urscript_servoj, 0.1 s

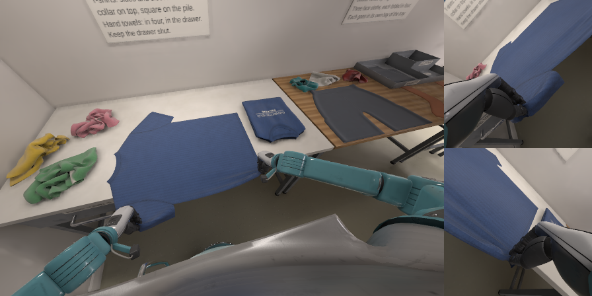R joints 16 58 -47 121 14 -62 62, 388 -272 858, -2 0 -100, 100 0 -2, 0, tips 14 38 125, 22 49 125, 3 49 125. L joints -9 55 -36 139 -1 -70 63, 293 235 872, -1 0 -100, -100 1 1, 0, tips 15 -40 125, 22 -52 126, 3 -49 124. Torso joints 383. Base. Head -15 52. Camera 117 -19 1432, 59 -16 -79, -26 -97 0
servoj([0.2723, 1.0176, -0.8255, 2.1200, 0.2464, -1.0767, 1.0794]) # right
rq_move(255) # right
set_thumb([0.014, 0.038, 0.125]) # right
set_index([0.022, 0.049, 0.125]) # right
set_middle([0.003, 0.049, 0.125]) # right
servoj([-0.1489, 0.9594, -0.6370, 2.4220, -0.0179, -1.2273, 1.0920]) # left
rq_move(255) # left
set_thumb([0.015, -0.040, 0.125]) # left
set_index([0.022, -0.052, 0.126]) # left
set_middle([0.003, -0.049, 0.124]) # left
set_torso([0.383])
set_base([0.000, 0.000, 0.0000])
set_head([-0.2616, 0.9085])

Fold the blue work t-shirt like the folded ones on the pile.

servoj([0.3163, 1.0191, -0.8206, 2.1252, 0.3202, -1.1177, 1.0439]) # right
set_thumb([0.020, 0.078, 0.104]) # right
set_index([0.018, 0.024, 0.112]) # right
set_middle([0.005, 0.036, 0.118]) # right
servoj([-0.0676, 0.9675, -0.6038, 2.4776, 0.1004, -1.3293, 1.0495]) # left
set_thumb([0.020, -0.078, 0.104]) # left
set_index([0.018, -0.024, 0.111]) # left
set_middle([0.005, -0.038, 0.118]) # left
